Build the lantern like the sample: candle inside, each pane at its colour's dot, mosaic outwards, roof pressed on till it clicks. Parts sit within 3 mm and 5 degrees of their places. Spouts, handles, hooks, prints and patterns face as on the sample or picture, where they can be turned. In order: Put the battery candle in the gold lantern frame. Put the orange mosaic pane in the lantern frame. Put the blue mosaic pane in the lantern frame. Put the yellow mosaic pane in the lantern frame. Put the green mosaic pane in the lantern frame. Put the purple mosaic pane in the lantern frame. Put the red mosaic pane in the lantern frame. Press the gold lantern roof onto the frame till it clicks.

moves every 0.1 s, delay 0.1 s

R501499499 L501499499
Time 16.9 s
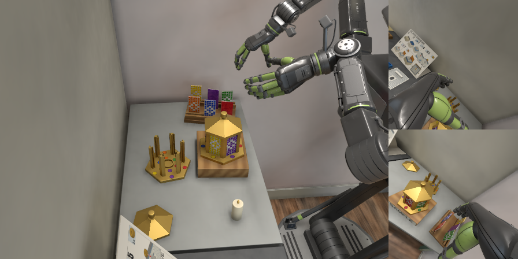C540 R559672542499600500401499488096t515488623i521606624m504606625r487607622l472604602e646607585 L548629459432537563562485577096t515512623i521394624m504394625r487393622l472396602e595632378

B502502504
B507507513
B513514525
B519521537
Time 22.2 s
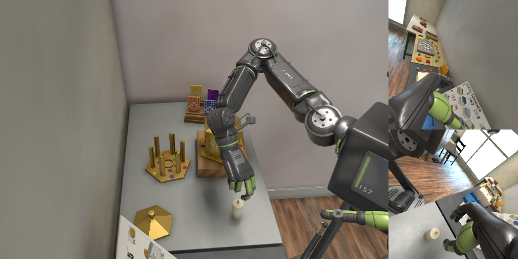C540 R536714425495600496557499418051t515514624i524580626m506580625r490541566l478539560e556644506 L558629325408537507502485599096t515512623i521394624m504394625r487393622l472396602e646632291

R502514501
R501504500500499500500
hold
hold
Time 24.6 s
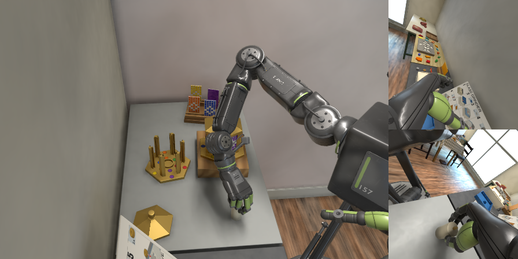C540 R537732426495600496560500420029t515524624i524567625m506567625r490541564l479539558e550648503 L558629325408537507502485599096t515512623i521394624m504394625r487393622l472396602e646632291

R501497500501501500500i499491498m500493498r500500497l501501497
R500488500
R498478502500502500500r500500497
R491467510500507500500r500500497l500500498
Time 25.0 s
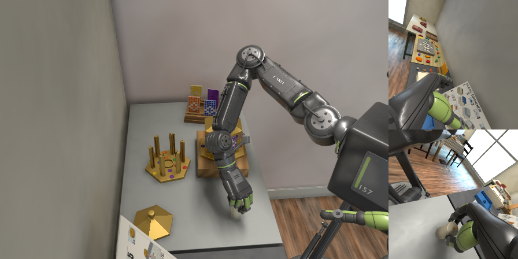C540 R536729426495600497559501419028t515524624i524567626m506567625r490541561l479540555e552646504 L558629325408537507502485599096t515512623i521394624m504394625r487393622l472396602e646632291

R482461519500513501500
R473463526500519501500
R468469531500522500500r500501498l500501498
R463473535500525500500
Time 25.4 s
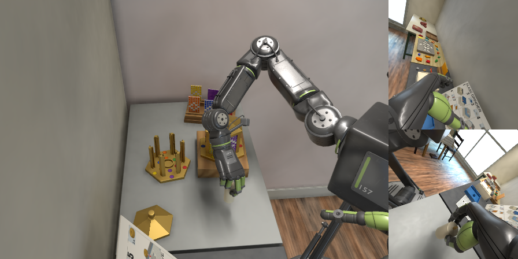C540 R527713435494600498539501408028t515524624i524567626m506567625r490540559l479540553e565639509 L559629325407537507502485599096t515512623i521394624m504394625r487393622l472396602e646632291

R462477536500526500500
R461480536500526500500r500501499l500501499
R461483536500526500500
R460485537501527500500
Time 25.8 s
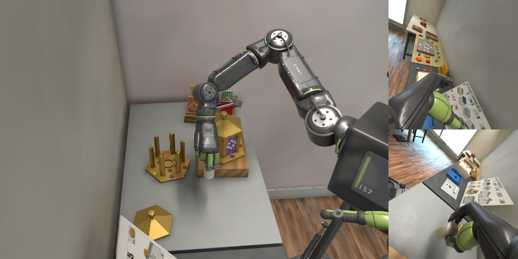C540 R512705450494600499506500400028t515524624i524567626m506567625r490541557l478541551e572637511 L558629325408537507502485599096t515512623i521394624m504394625r487393622l472396602e646632291

R460487538501527500500t502515497r499501499e501491497
R460488539501528501500e498491496
R460490538501527501500e494494496
R462493535500526501500e490496495
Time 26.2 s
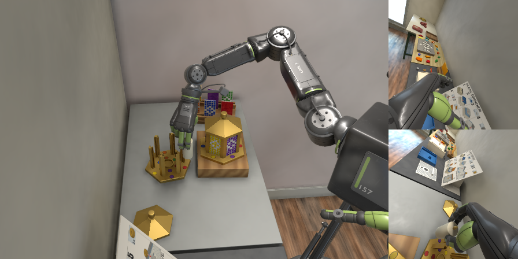C540 R492698470495600503459500409028t515524624i524567626m506567625r490543556l478542551e571633509 L558629325408537507502485599096t515512623i521394624m504394625r487393622l472396602e646632291

R466498531500523501500e488498495
R474503524501517501500e489500496
R484509515501511500500
R493521506501506500500
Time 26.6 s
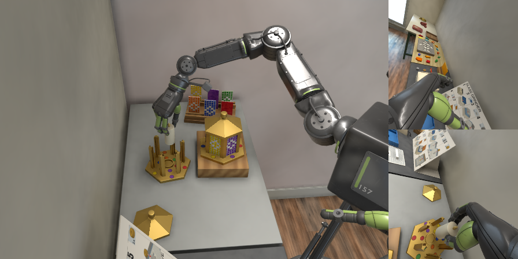C540 R479699483495600504434500425028t515524624i524567626m506567625r490543556l478542551e567633508 L558629325408537507502485599096t515512623i521394624m504394625r487393622l472396602e646632291

R499533501
R501540499500500501500
R501541499
R501532499
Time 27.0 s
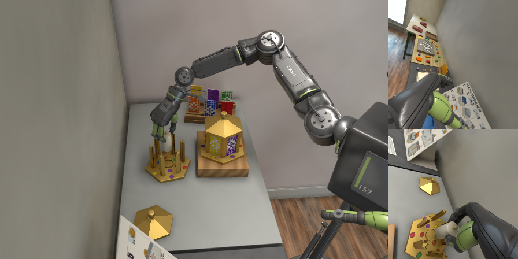C540 R477714484496600504431500428028t515524624i524567626m506567625r490543556l478542551e563640509 L559629325408537507502485599096t515512623i521394624m504394625r487393622l472396602e646632291

R501521499
R501509499
hold
hold
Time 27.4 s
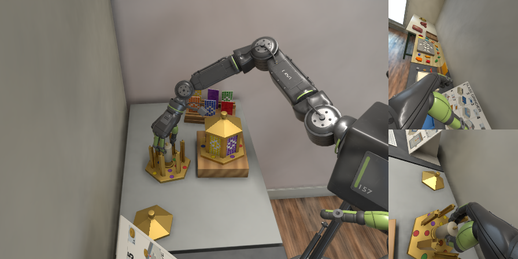C540 R477723484495600504431500427028t515524624i524567626m506567625r490543556l478542551e562643509 L558629325408537507502485599096t515512623i521394624m504394625r487393622l472396602e646632291

hold
hold
R501500499499500500500
R501502499
R500504499499500500500
